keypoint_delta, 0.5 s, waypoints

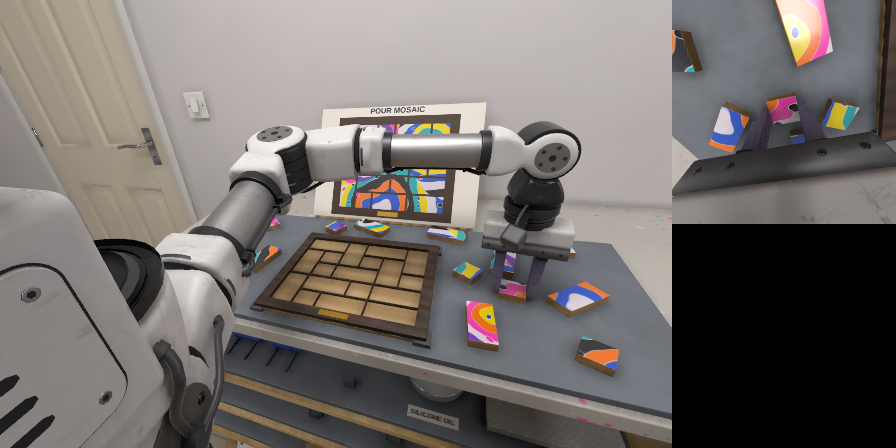R 262 355 402, 0 100 -1, -89 0 46, 38. Base. Camera 389, -4 47 88, 100 9 0

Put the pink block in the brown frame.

R476465507494499518504499485 B500500500
